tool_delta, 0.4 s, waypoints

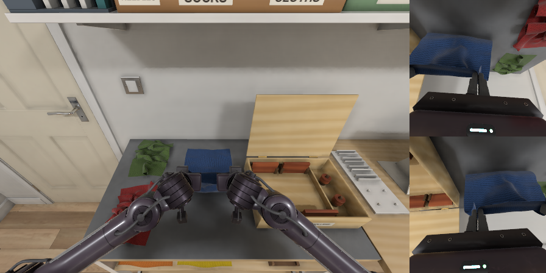R 92 510 352, 0 73 69, -100 0 0, 2. L -66 510 353, 1 73 69, -100 0 1, 2. Base. Head 0 42. Camera 1499, 0 67 74, 100 0 0

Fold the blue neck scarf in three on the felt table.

R453499504500493500499 L452500504500493500498 B500500500
